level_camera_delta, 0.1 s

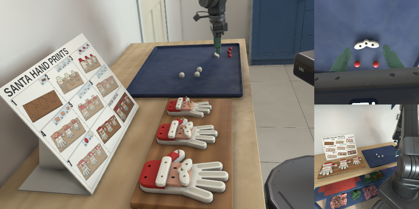R 225 456 1384, 0 100 0, 4 0 100, 67. Base. Camera 497, -5 46 89, 99 10 0

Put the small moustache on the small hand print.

R499506500 B500500500
